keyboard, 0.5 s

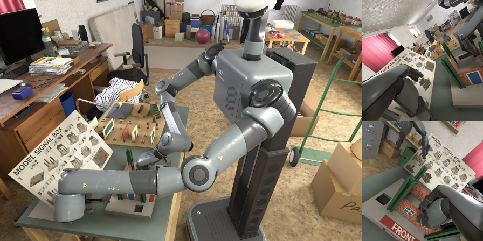R -144 729 634, -4 100 1, -99 -4 11, 1, tips 17 36 123, 24 54 125, 6 54 125, -14 43 56. L -332 675 492, -10 96 25, 34 27 -90, 96, tips 17 13 122, 29 -106 123, 6 -107 125, -18 -107 121. Base. Camera 829, 1 57 82, 100 -1 0

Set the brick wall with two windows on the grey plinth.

R> a1 f10 w1 thumb -1 -8 2 index 0 6 2 middle 0 4 1
